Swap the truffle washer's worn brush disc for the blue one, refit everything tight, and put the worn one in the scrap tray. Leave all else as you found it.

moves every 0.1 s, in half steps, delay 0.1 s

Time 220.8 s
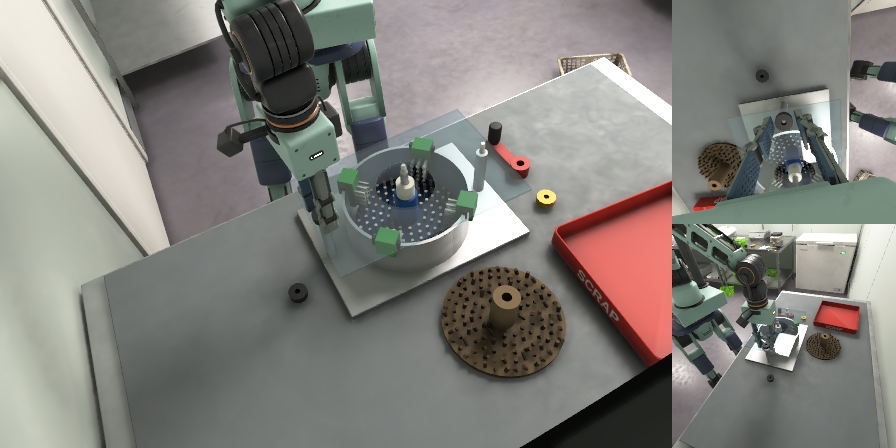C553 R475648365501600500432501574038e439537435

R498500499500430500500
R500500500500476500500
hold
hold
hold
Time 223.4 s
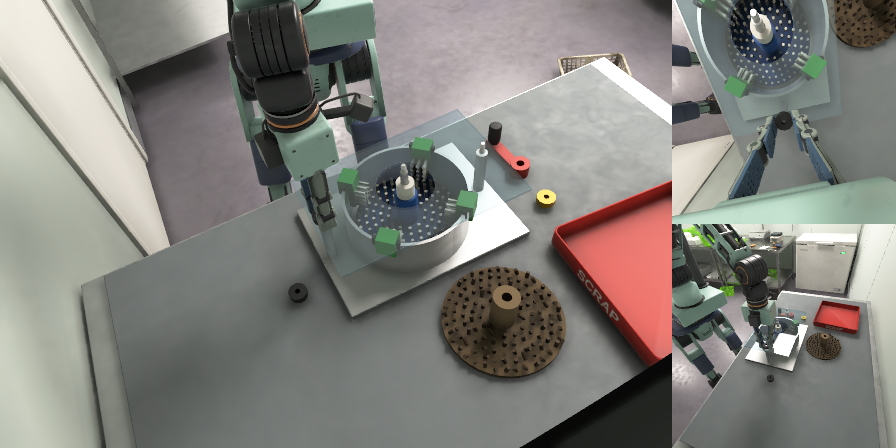C553 R475649365501600500524499403027e466533440

R497500501502620501500
R498500499502618501500
R498500499502610501511
R498500499504570501500
R498500499502526501500
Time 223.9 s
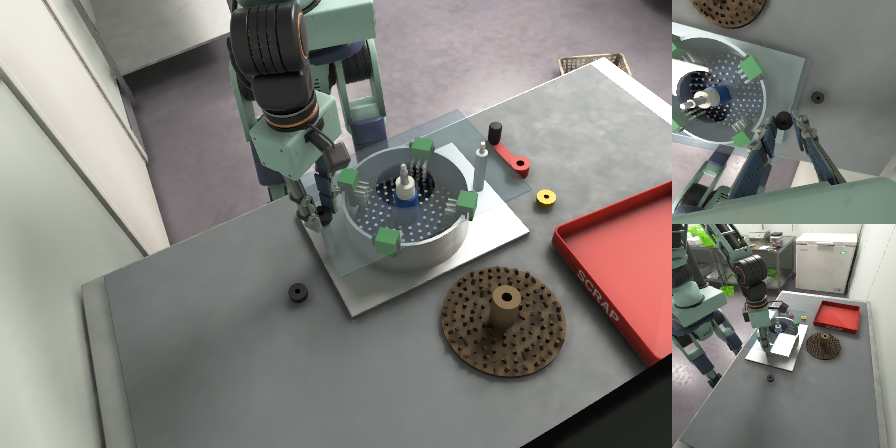C553 R475649365501600500434501425035e474534441

hold
R499500502500492500500
R500500500500450500500
R500500500500404500500
R500500500500384500500
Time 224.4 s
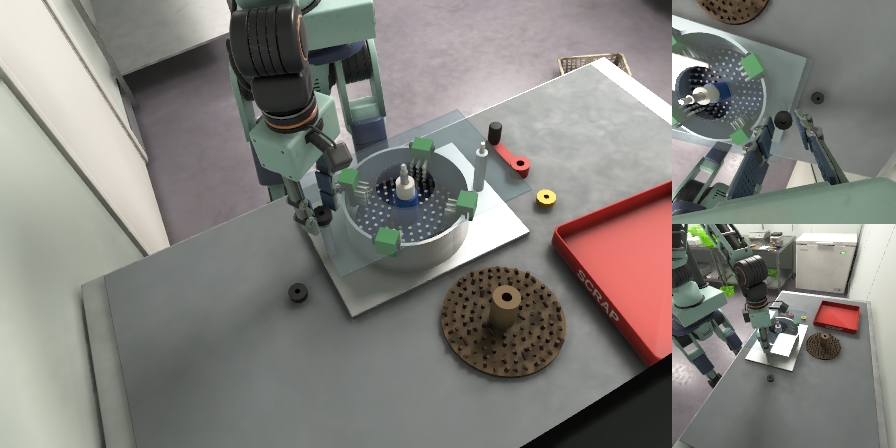C553 R475649365501600500463500407038e471533440

R500500500500382500500
R500500500500380500500
R500500500499380497500
R502500501499380497500
R500500500500380500500
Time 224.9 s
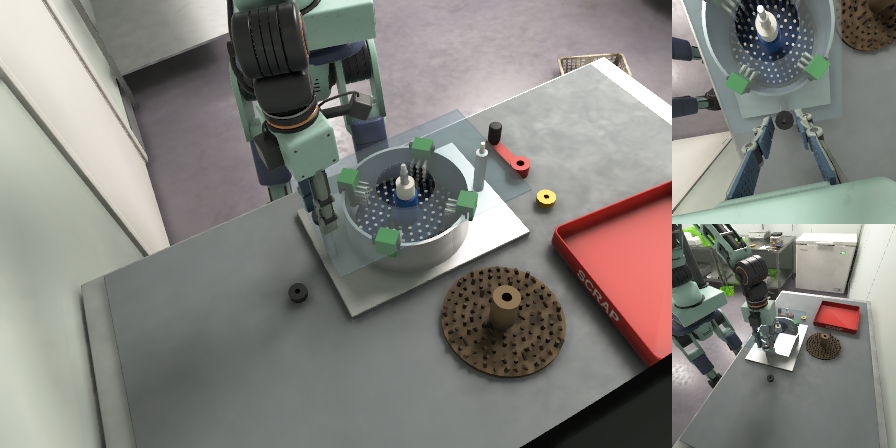C553 R475649365501600500568499426038e463532439

R500500500500380500500
R500500500501380498500
R500500500501382498500
R502500501498382499500e464504494
R502500501498380499500
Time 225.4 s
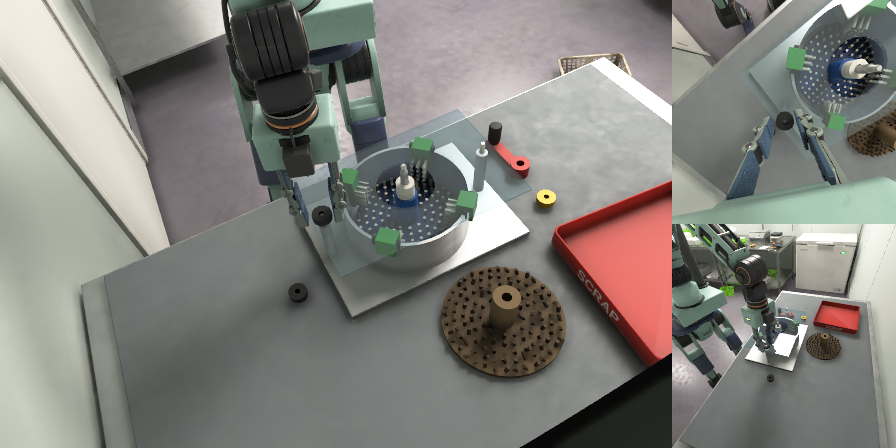C553 R475649365501600500596499529038e455533438

R498500499500380500500
R500500500500380500500
R500500500501380498500
R500500500501380498500
R501502498498382499500
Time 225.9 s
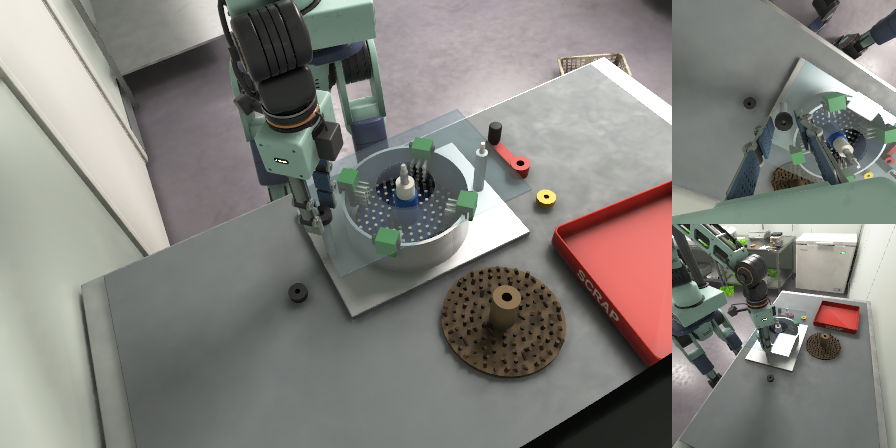C553 R475649365501600500516499599038e446535436

R502500501498380499500
R501500503500382500500
R500500500500380500500
R501500498498388499481
R500500500501432498500
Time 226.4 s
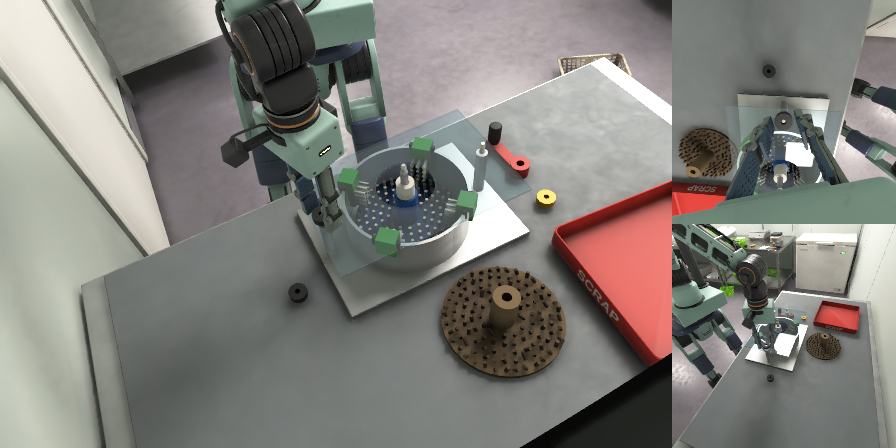C553 R475649365501600500419501558036e438538434

R500500500500476500500
R500500500500496500500
hold
hold
hold
hold
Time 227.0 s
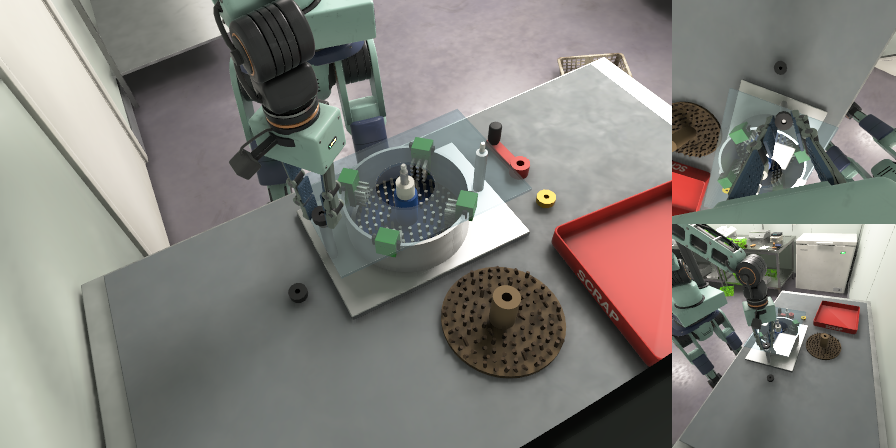C553 R475649365501600500413501549027e437539434

R500500500500550500500
R499500502500600500500
R499500502502618501500
R499500502502618501500
R499500502502618501500
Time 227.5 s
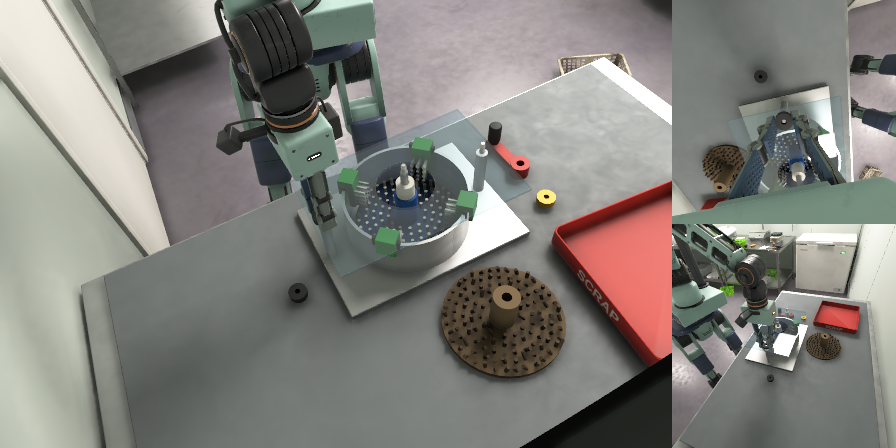C553 R475649365502600500476501597027e444535436

R499500502502620501500e528494505
R499500502502620501500
R500500500504620501500
R500500500504620501500
R499500502502618501500
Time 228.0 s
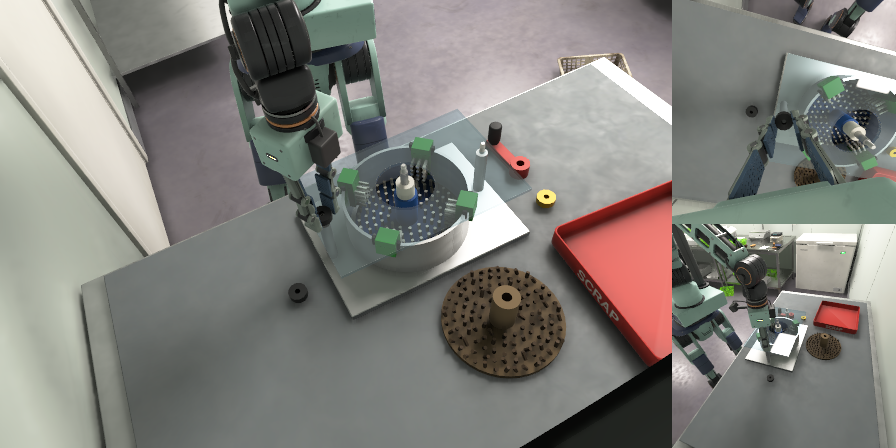C553 R475649365501600499577499564027e452534438

R497500501502618501500
R497500501502620501500
R497500501502622501500
R497500501502620501500
R497500501502618501500
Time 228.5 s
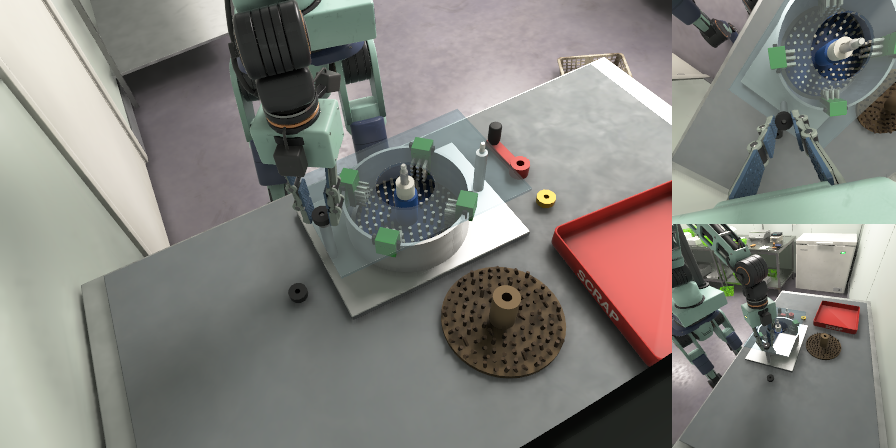C553 R475649365501600499591499458027e461533439

R497500501502620501500
R497500501502620501500
R496500500502620501500
R496500500502618501500
R496500500502618501500
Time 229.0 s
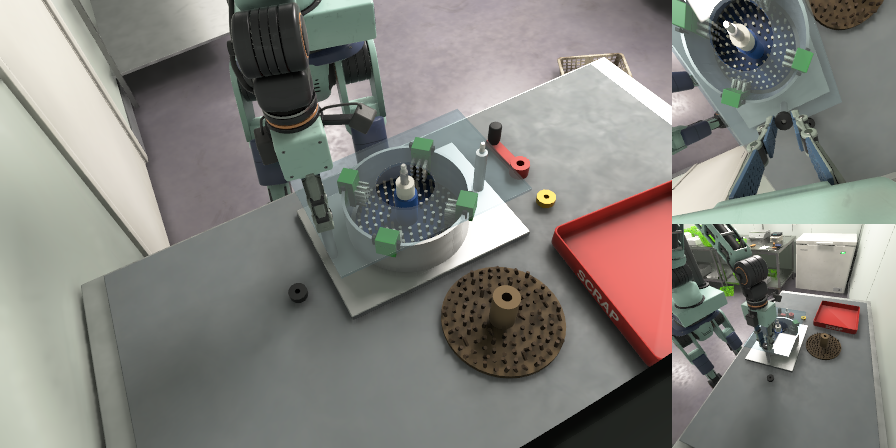C553 R475649365502600500502500400027e469533440

R497500501502620501500e523504501
R496500500504612501511
R496500500504572501500
R500500500
hold
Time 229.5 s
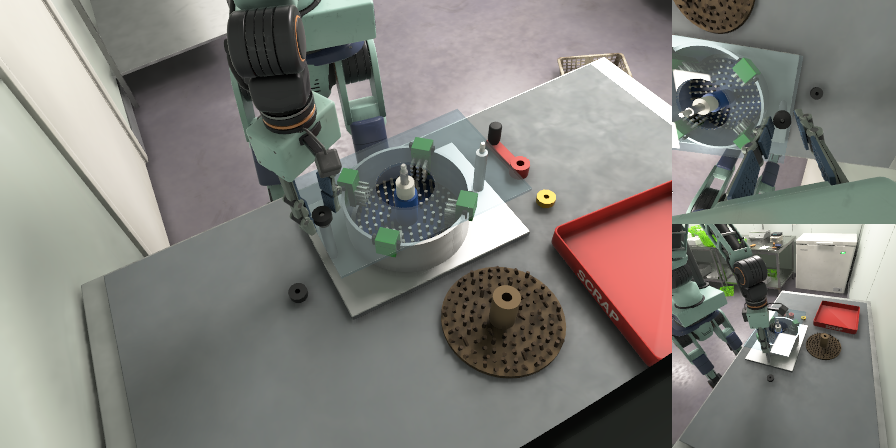C553 R474649365501600500432501427038e473534441

R500500500500492500500
R500502500500450500500
R500500500500404500500
R500500500498384499500
R500500500498382499500
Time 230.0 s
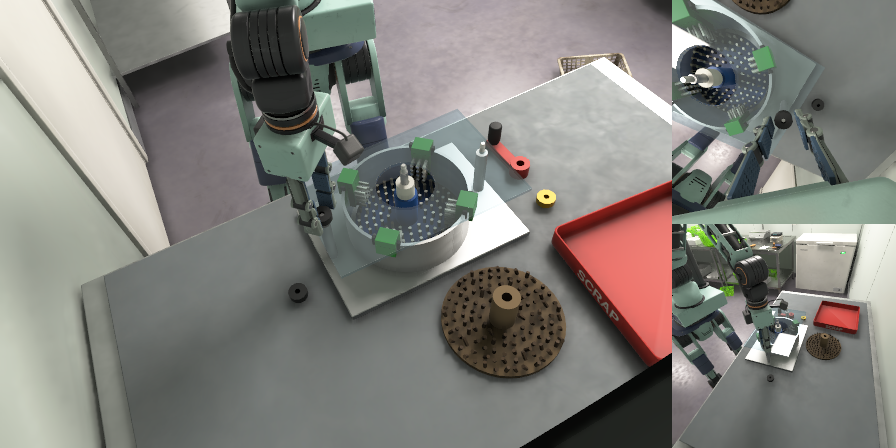C553 R475649365501600500484500401038e470533440

R502500501500380500500
R503500499501380498500
R500500500501378498500
R498500499499380497500
R500500500498382499500
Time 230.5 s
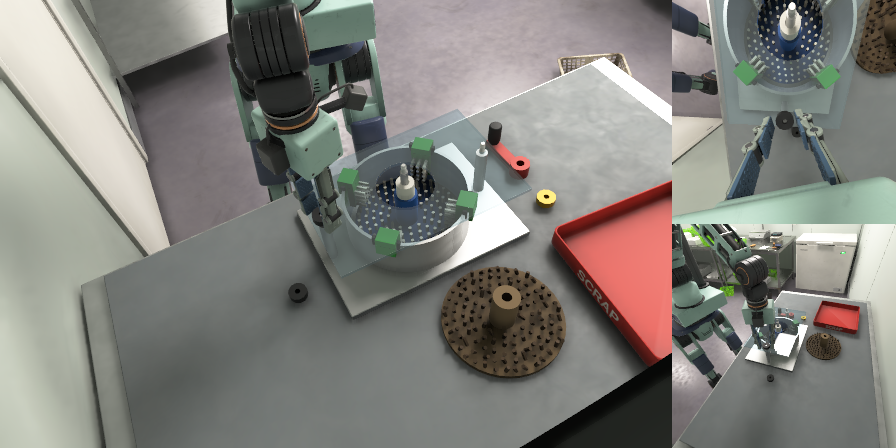C553 R475649365501600500582499443038e462533439

R500500500500380500500
R502500501500382500500
R500500500501380498500
R500500500501380498500
R501500498498382499500
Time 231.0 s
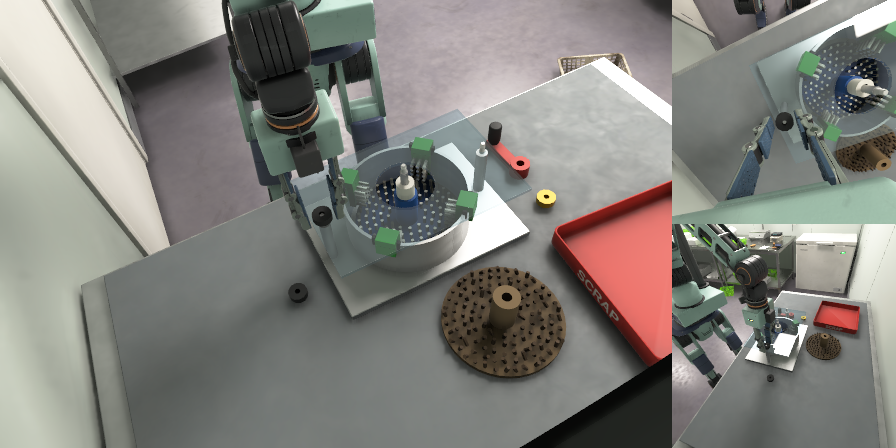C553 R475649365501600500587499550038e454534438

R502500501498380499500e464506494
R499500502500378500500
R498500499500382500500
R501500498501382498500
R502500501501380498500
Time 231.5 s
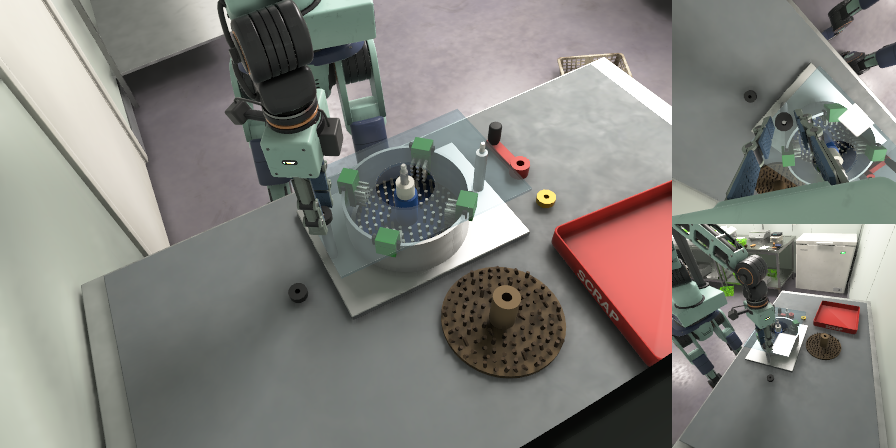C553 R475649365501600500493500600038e445536436

R500502500498380499500
R500502500498378499500
R500500500500388500481
R500500500500432500500
R500500500500476500500
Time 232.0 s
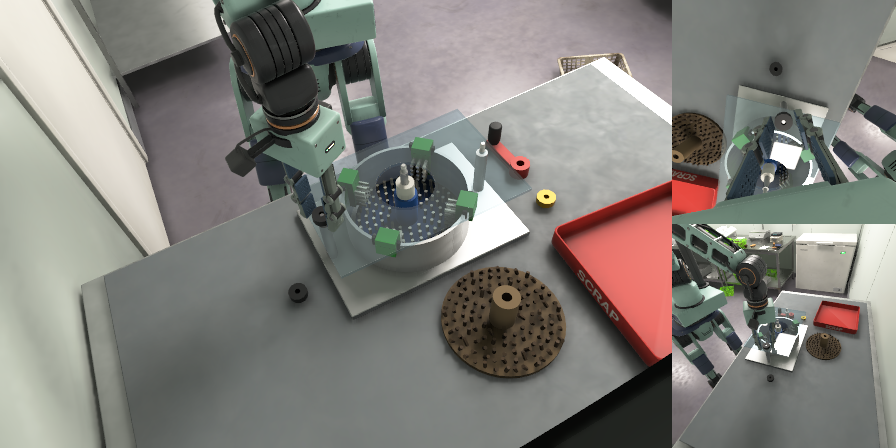C553 R475649365501600500414501550030e437539434

R502500501
hold
hold
hold
hold
R497500501500548500500
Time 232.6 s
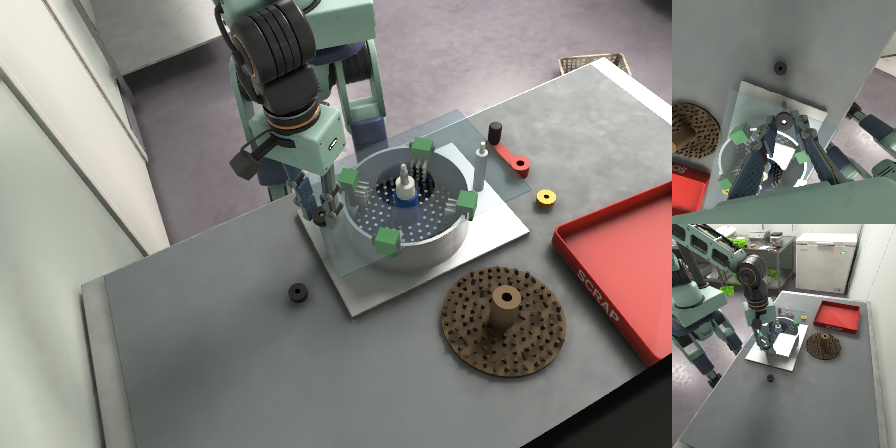C553 R475649365501600500413501549027e437539434

R497500501500596500500
R497500501500616500500
R497500501500618500500
R497500503502620501500
R497500503502616501500
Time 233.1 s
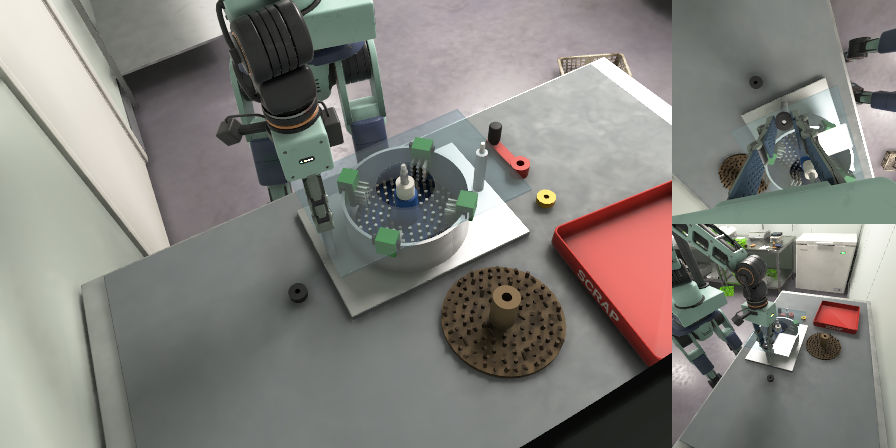C553 R475649365501600500496500600027e445535436

R499500504502616501500
R499500504502618501500
R499500504502618501500e525496503
R499500504504618501500
R499500502504616501500
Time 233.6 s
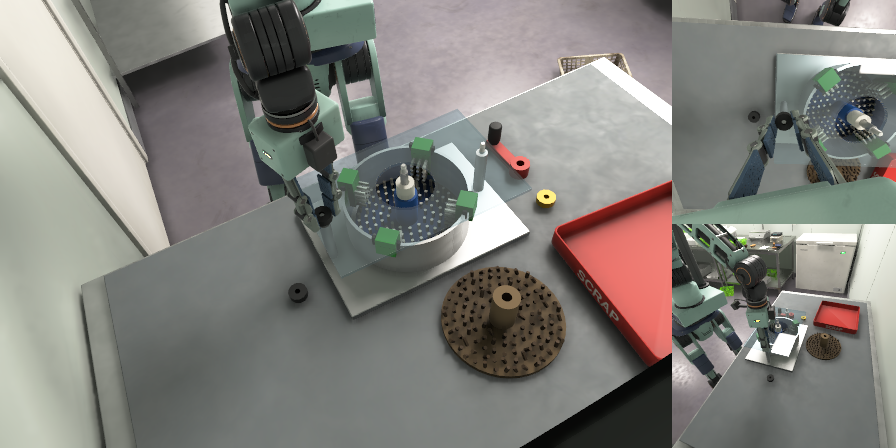C553 R475649365501600499587499550027e453533438

R499500502502616501500
R499500502502618501500
R499500502502618501500
R499500502502618501500
R499500502502616501500
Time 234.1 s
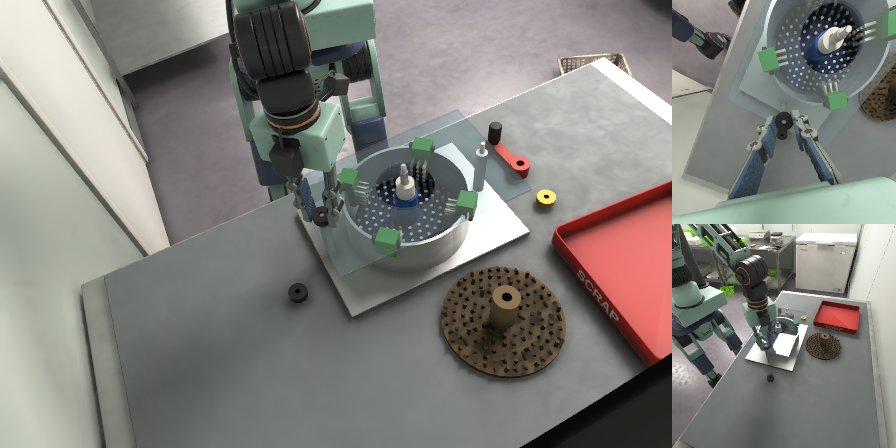C553 R475649365501600500584499446027e462533439

R499500502502616501500
R500500500502618501500
R498500499502616501500
R498500499502612501500
R498500499502582501500
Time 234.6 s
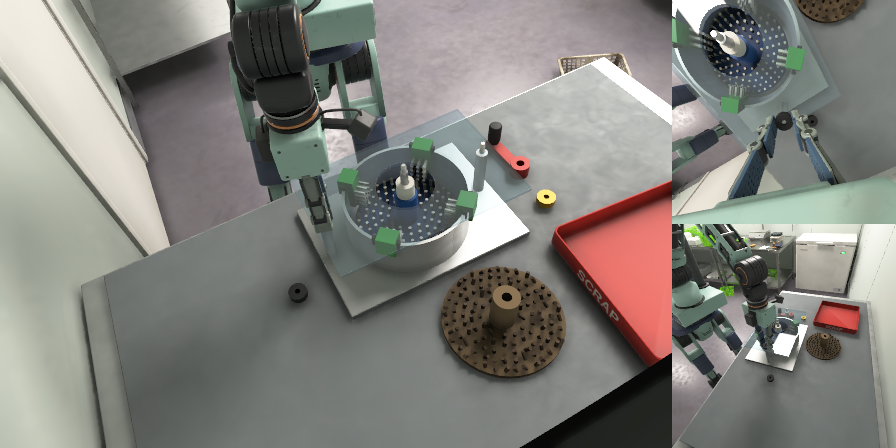C553 R475649365502600499491500400027e469533440

R498500499502552501500
R498500499502538501500
R498500499502534501500
R498500499502534501500
R498500499502534501500
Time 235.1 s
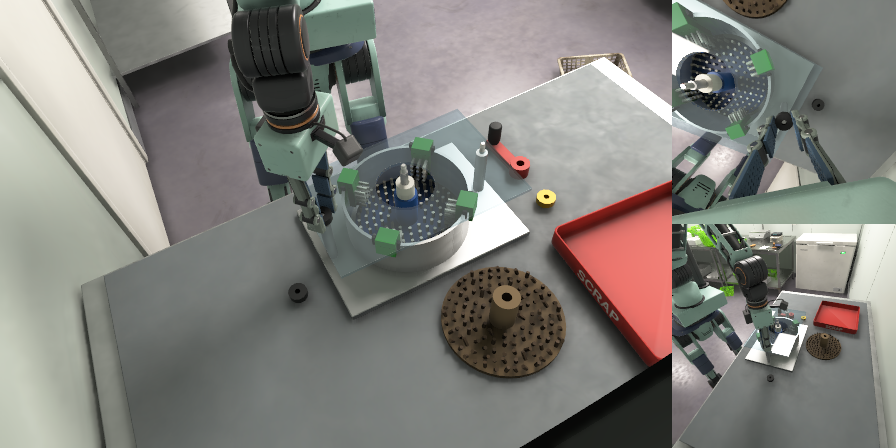C553 R475649365502600499453500412027e472534441

R498500499502536501500
R496500499502536501500
R496500499502536501500
R496500499502536501500
R498500499502526501500
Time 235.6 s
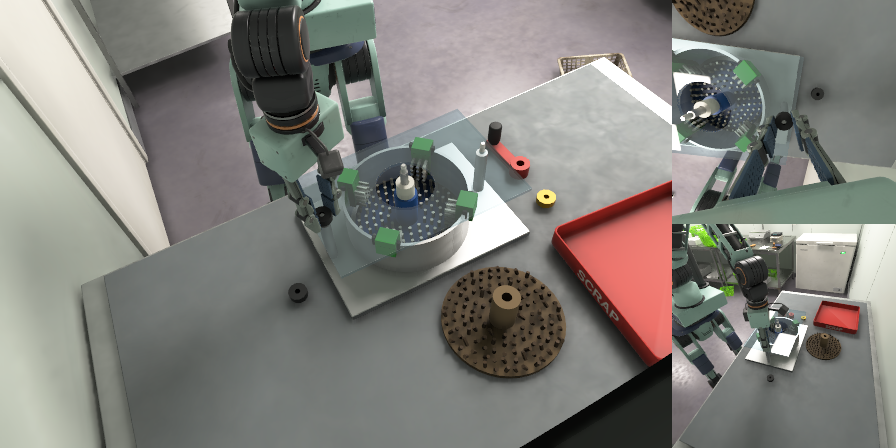C553 R475649365502600500428501431027e475534441

R498500499502518501500
R500500500500498500500
hold
hold
hold
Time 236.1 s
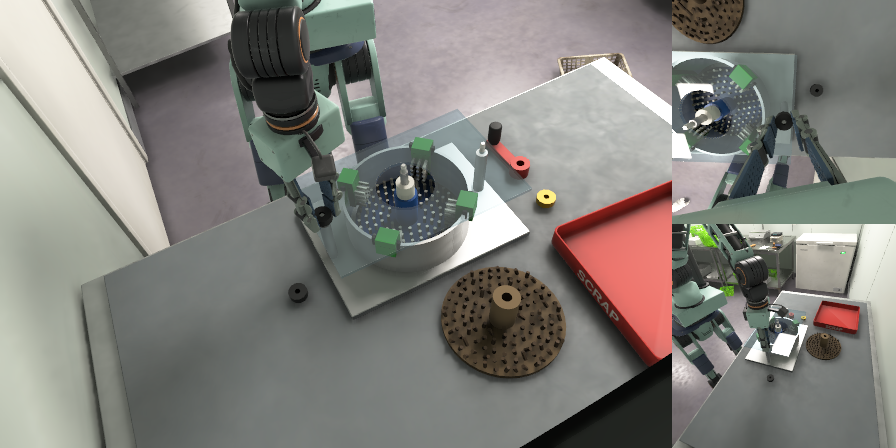C553 R475649365501600500425501434027e475534441

hold
R500500500500508500500
R500500500500518500500
R500500500500518500500
hold
hold
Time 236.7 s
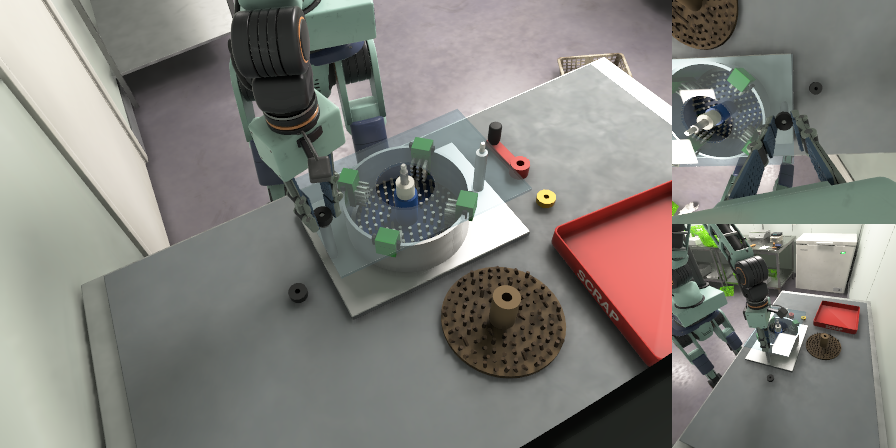C553 R475649365501600500421501439027e476534441

R500500500500504500517
hold
hold
R500500500
hold
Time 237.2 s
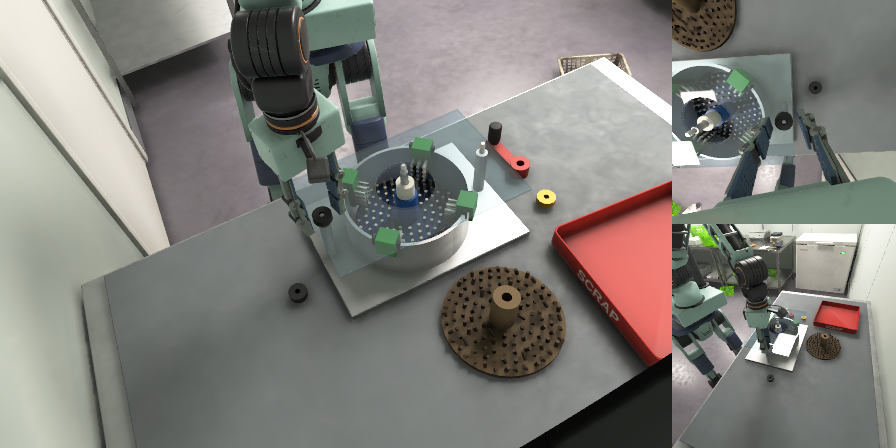C553 R475649365501600500420501441044e476534441

hold
R500480500
R500460500500498500500
R497446497499486502500
R496446494500472500500
R492464488500452500500
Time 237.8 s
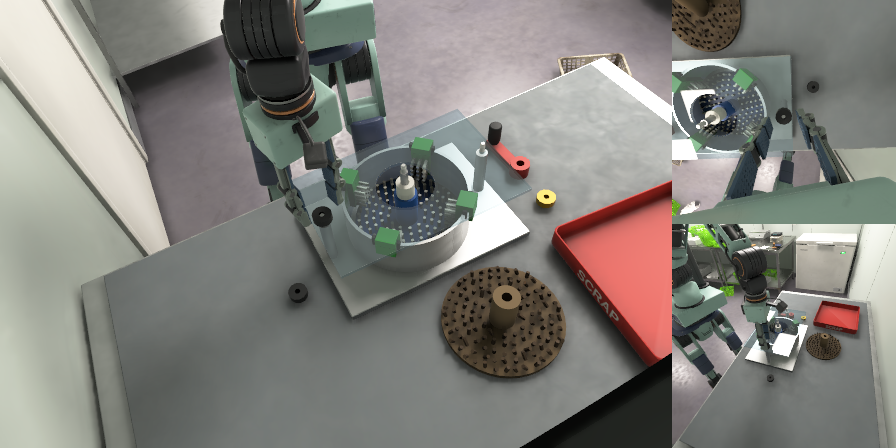C553 R475640365501600499424500435044e474531444

R488488487500432500500
R486504481500412500500
R482512480500400500500
R481514477500394500500
R483514478500394500500
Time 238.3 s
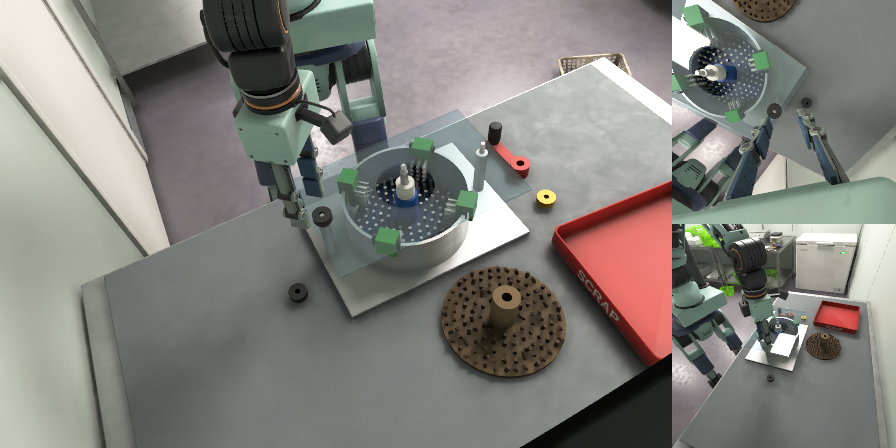C553 R471639360501600500489500401044e468533440

R483514478501394498500
R482514480501392498500
R482516480498394499500
R485516479498394499500
R485516479500398500500
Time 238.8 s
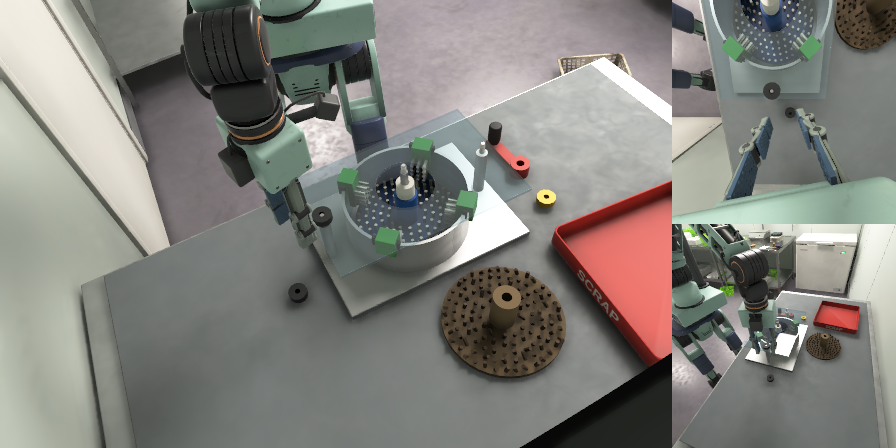C553 R466643355501600500578499437044e460537434

R484520481500406500500
R485528483498414499500
R486540486499422497500
R492550488500442500500
R495558491500462500500
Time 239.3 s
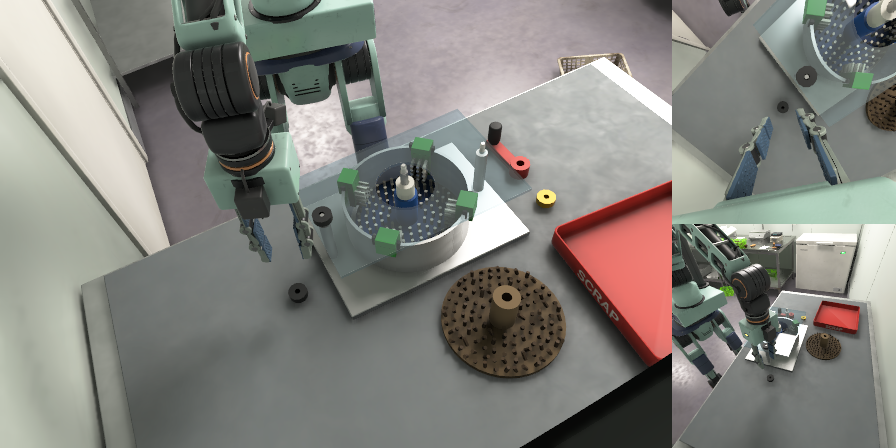C553 R462651350501600500599499514044e453543427

R498564495500474500500
R496566499500482500500
R498552499498490499500
R500534500
R500522500
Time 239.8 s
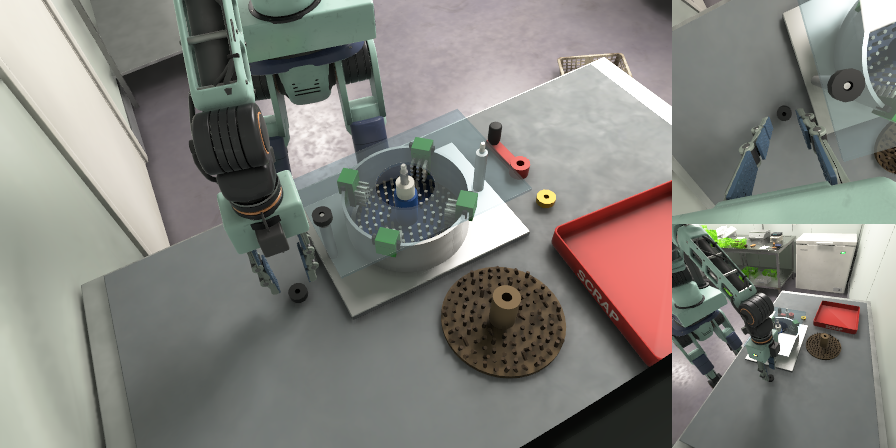C553 R461666348501600500595499532044e452549422

R500514500
R500506500
hold
hold
hold
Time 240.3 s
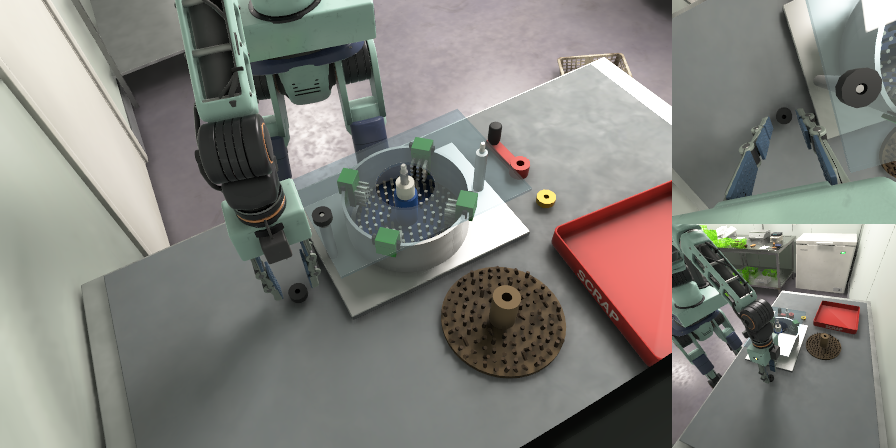C553 R462669349501600500595499532044e452550421

R500512500
R500522500
R500526500
R500520500
R500514500
R500510500
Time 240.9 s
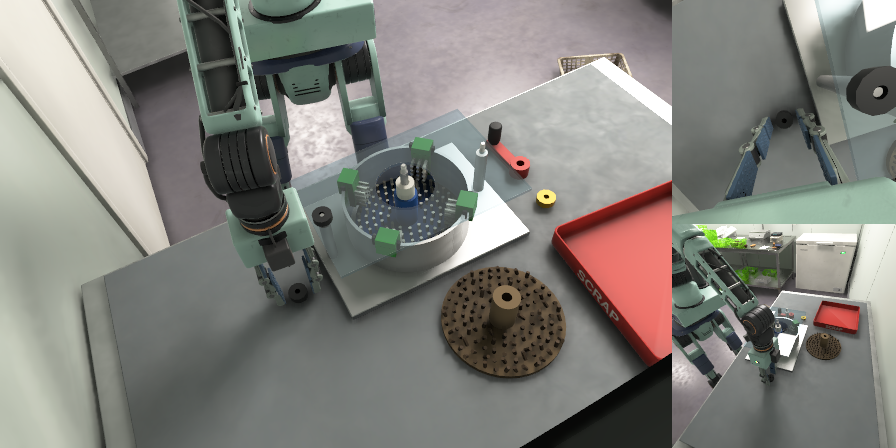C553 R461674349501600500595499532044e452553419

hold
hold
R500500500500498500475
hold
hold
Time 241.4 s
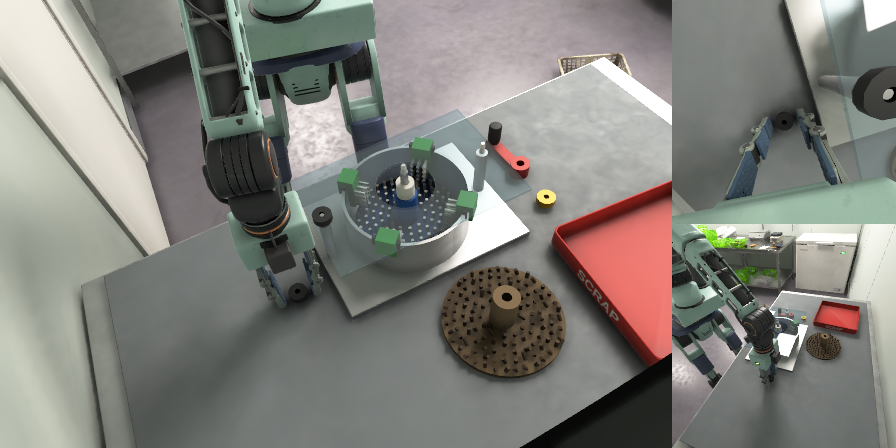C553 R461675349501600500595499533036e452553419

hold
hold
hold
hold
hold
R502480501
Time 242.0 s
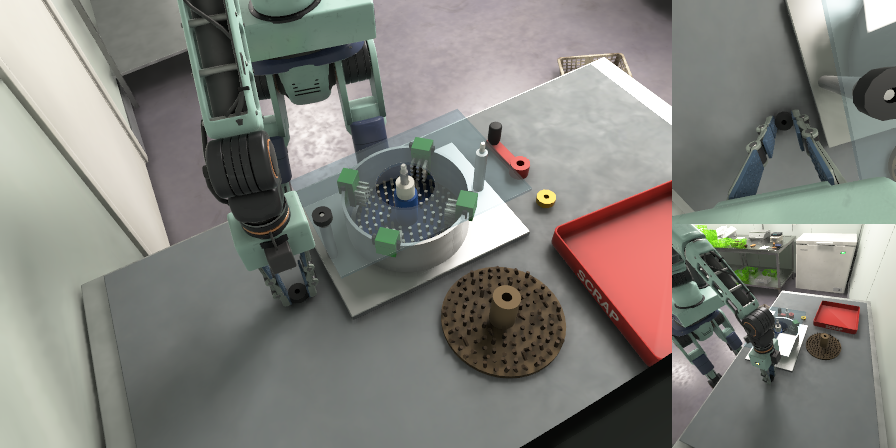C553 R461675349501600500595499533029e452553419

R506456502500496500500
R510428506500490500500
R515408510502482501500
R521394513502476501500
R525394512500474500500
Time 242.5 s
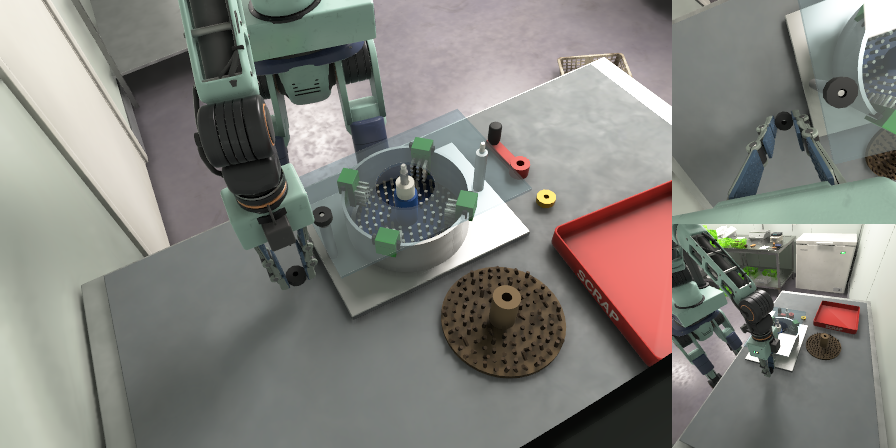C553 R464658350501600500591499542029e452543427

R530412516500468500500
R538434524502458501500
R556458533502440501500
R573474544501420498500
R587480552501406498500
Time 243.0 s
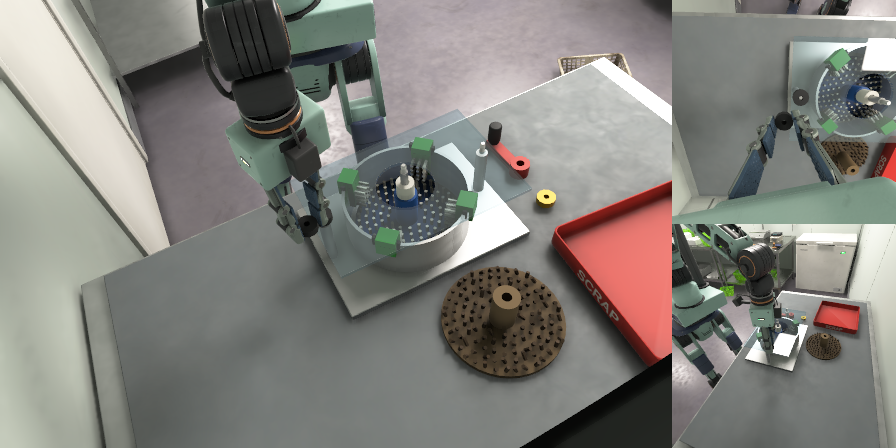C553 R476639357500600500565500576029e454534437

R592478556500400500500
R596478557502396501500
R596480557502396501500e506492511
R598486556501394498500
R596494557501394498500
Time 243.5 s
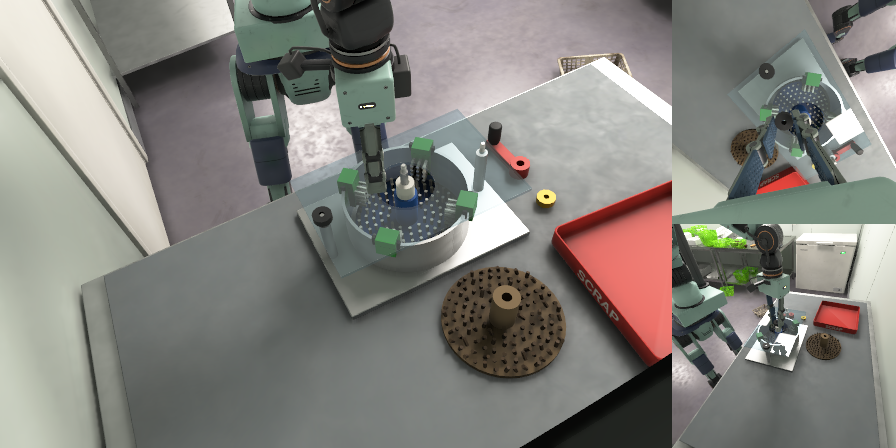C553 R501633372500600500475500597029e457531441

R596504557501396498500
R596512557503398499500
R593516554501400498500
R587518552501404498500
R569524542501424498500
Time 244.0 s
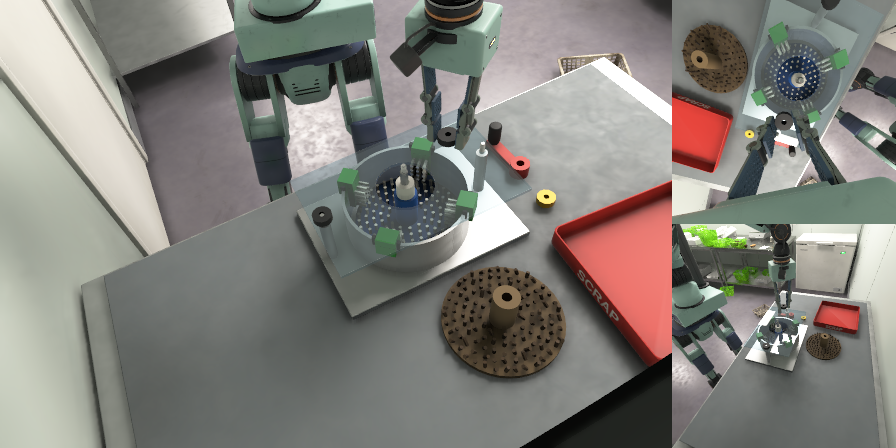C553 R527636388500600500406500533029e463534438

R547532527501448498500
R526532515501470498500
R512528507500488500500
R503520503498496499500
R500514500
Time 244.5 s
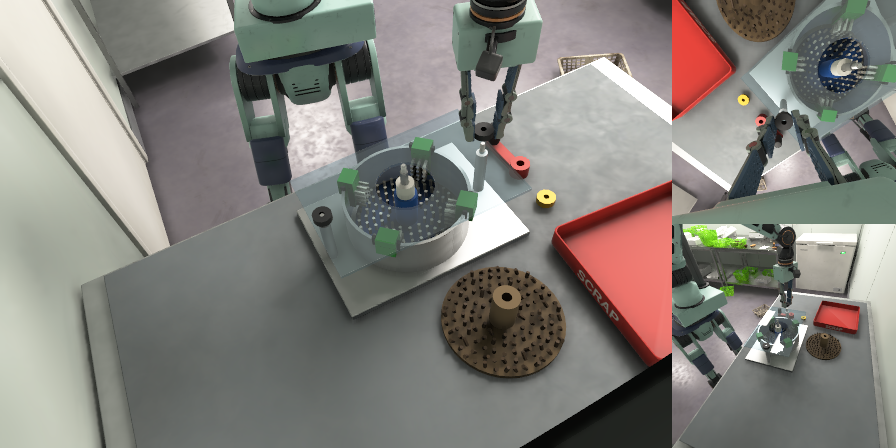C553 R536643394500600500400500498029e466538434

hold
R500502500
hold
hold
R500502500
R500504500
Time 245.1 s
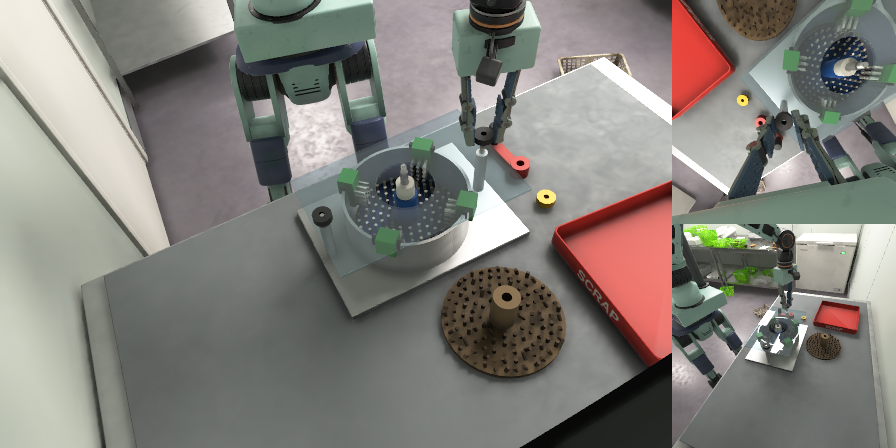C553 R536645394501600500400501498029e466538433

R500508500
R500510500
R500510500
R500508500
R500508500
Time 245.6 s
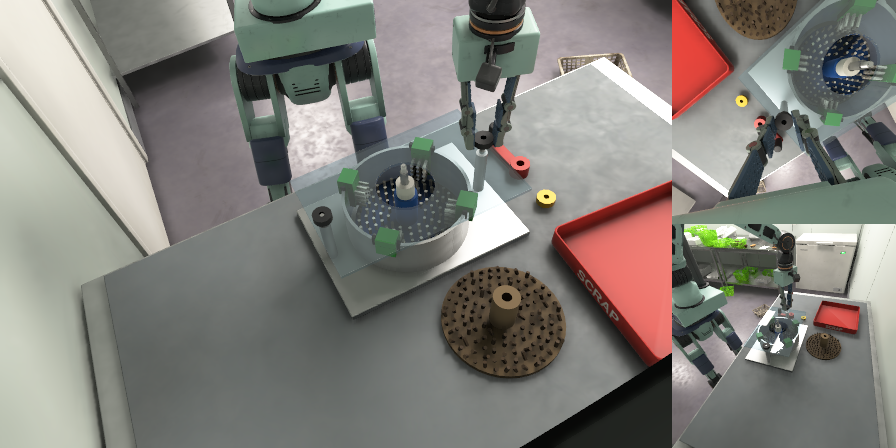C553 R536647394501600500400501498029e467539433

R500508500
R500508500
hold
hold
R500500500501550498500
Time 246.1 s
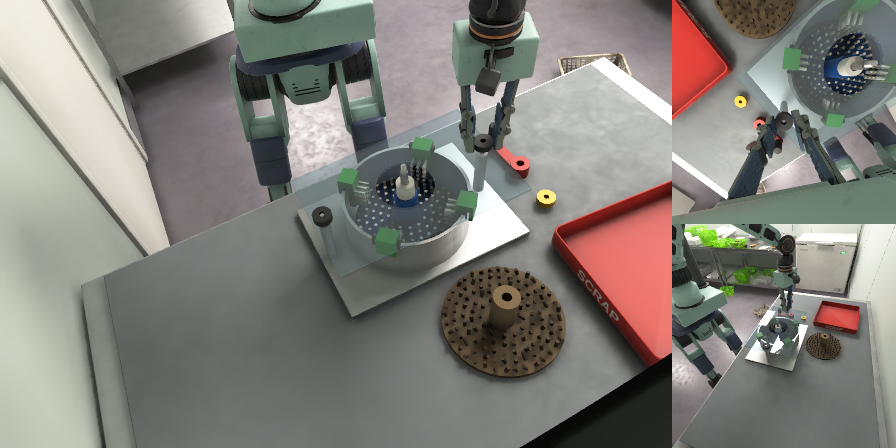C553 R536648394501600500400501498029e467539432

R500500500501600498500
R500500500500618500500
R500500500500618500500
R500500500500620500500
R500500500500620500500
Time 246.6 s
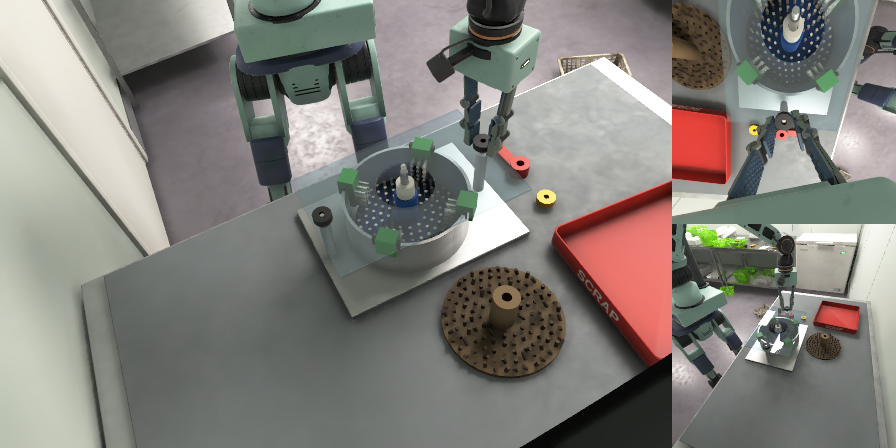C553 R536648394501600500448500585029e473535439

R500500500500618500500
R498500499500620500500
R498500499502620501500
R498500499502620501500
R498500499502618501500
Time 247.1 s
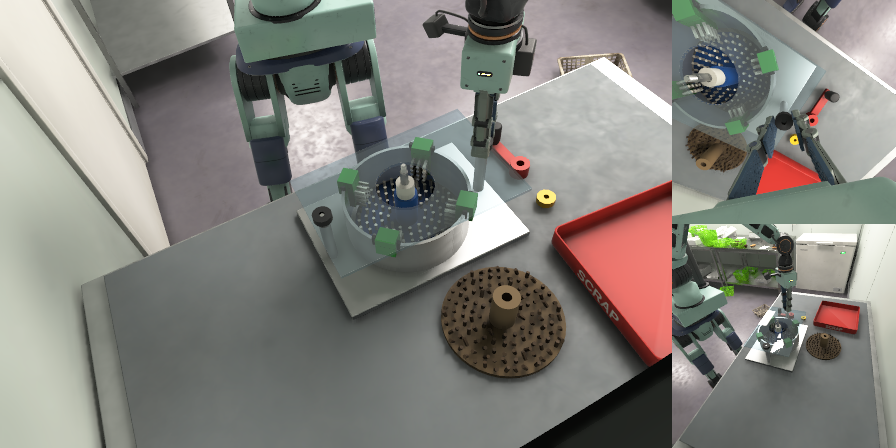C553 R536648394501600500553499585029e480533445

R498500499502622501500
R498500499502622501500
R498500499500620500500
R498500499499620502500
R498500499499618502500
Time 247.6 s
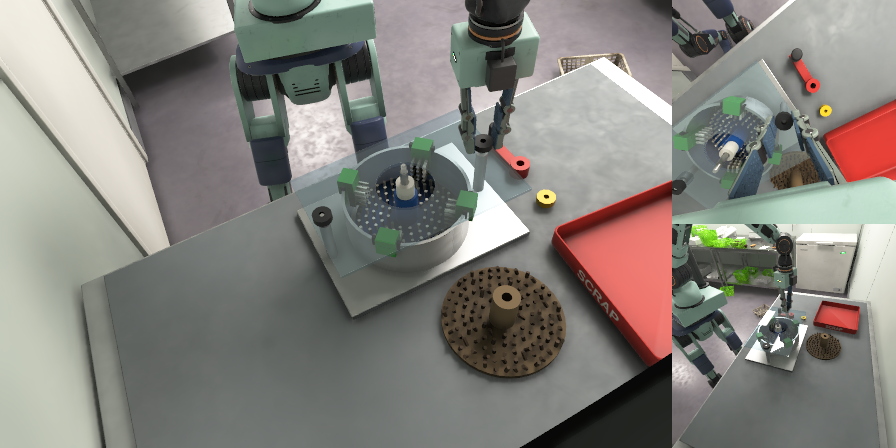C553 R537648394501600500599499488029e487532450

R496500499499620502500
R496500499499620502500
R496500500499620502500
R496500500501620503500
R496500500501620503500
